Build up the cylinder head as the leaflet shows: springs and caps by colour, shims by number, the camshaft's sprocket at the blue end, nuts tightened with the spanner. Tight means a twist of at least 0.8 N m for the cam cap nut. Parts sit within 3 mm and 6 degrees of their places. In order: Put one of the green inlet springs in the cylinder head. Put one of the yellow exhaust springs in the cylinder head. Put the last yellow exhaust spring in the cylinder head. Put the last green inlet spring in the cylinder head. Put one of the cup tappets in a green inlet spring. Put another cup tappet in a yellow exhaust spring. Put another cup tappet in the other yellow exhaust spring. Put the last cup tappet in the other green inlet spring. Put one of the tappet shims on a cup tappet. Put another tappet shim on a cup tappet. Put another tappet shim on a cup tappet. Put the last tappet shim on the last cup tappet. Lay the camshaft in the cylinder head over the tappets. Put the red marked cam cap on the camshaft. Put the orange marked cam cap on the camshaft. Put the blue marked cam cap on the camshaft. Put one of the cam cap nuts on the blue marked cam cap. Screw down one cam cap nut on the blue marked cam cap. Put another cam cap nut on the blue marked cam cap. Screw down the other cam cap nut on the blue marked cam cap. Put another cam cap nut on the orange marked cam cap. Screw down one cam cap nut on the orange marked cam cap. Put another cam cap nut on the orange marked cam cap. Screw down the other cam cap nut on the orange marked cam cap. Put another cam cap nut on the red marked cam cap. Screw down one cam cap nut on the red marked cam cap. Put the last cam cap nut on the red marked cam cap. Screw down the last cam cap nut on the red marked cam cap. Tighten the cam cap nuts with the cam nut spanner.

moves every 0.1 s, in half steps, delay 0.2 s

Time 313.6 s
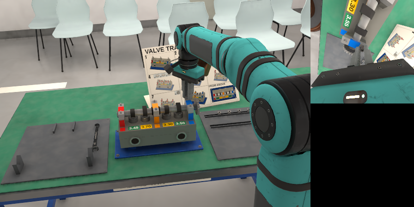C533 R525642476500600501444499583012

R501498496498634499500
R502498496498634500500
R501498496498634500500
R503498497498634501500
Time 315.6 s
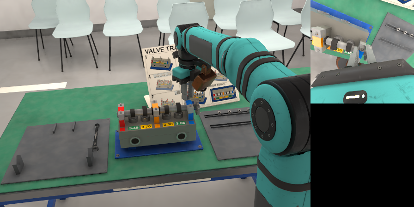C533 R525642475500600500563500578022

R501498497500366500500
R501498498500366500500
R502498498500366500500
R500498498500366500500
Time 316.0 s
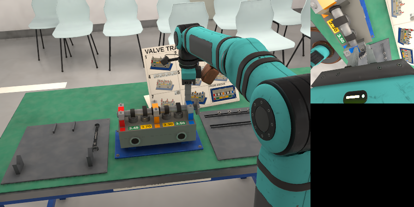C533 R525642475500600500485500599022

R501498498502384501500
R501498498502426501500
R501498499501468501478
R500496497500494500500
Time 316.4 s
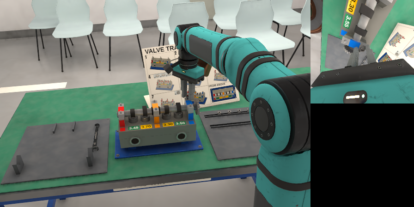C533 R525643475500600500424500564022

hold
hold
hold
hold
R502498496500546500500
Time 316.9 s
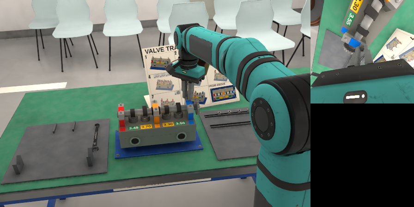C533 R525643476500600500422500562012

R502498496500594500500
R502498496500628500500
R502498497500634500500
R502498496498634499500
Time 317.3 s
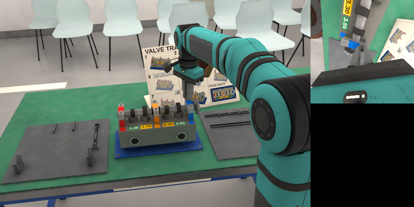C533 R525643476500600501456499590012

R503498497498636500500
R502498496498636500500
R501498496498636500500
R503498497498636501500
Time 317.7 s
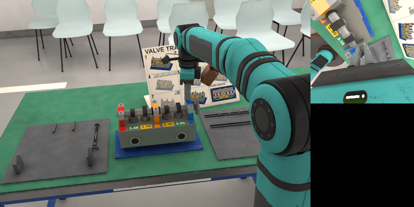C533 R525643476500600501537499593012

R502498496498628501500
R501498496500590500500
hold
hold
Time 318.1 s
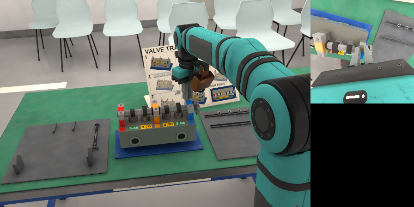C533 R525643476500600500591500542013

R501498498500492500500
hold
hold
hold
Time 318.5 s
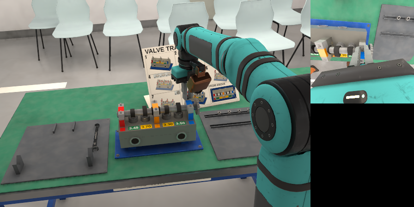C533 R525643476500600501591499542013

hold
R501498498499500502511
hold
hold
hold
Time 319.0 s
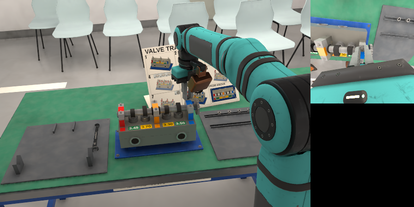C533 R525643476500600500591500542024

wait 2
R504476500500498500500
R507458503500490500500
R521456512500454500500
R532472520500414500500
R541490528500388500500
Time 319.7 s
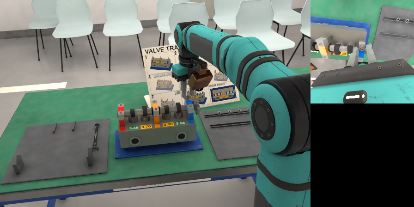C533 R526638476500600500589500545024

R543502530500380500503
R542510527500380500500
R543514526502380499500
R543516526502378499500
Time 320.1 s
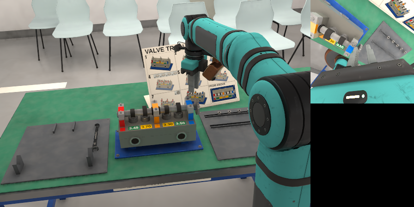C533 R533637481499600499541501591027

R542518526502376500500
R543520528500376500500
R542520529500376500500
R543522527503374499500
